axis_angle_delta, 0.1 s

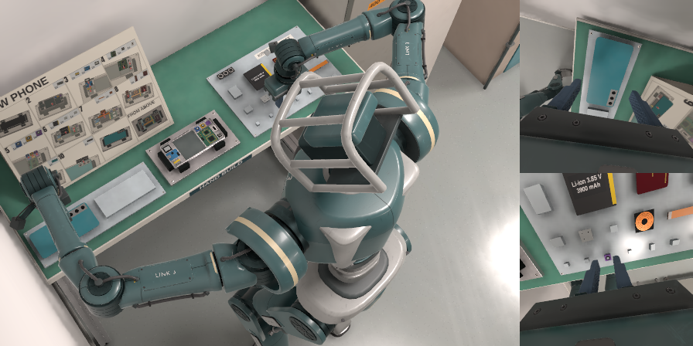R 377 -215 45, 0 0 -100, -16 -99 1, 25. L 509 432 77, 0 0 -100, 99 -16 0, 88. Base. Camera -268 618 1725, 29 -34 -90, -71 -70 4

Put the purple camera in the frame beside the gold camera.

right position: -0.1 -0.3 -1.0; rotation: -0.75 0.61 0.25 0.2
left position: 0.0 0.0 0.0
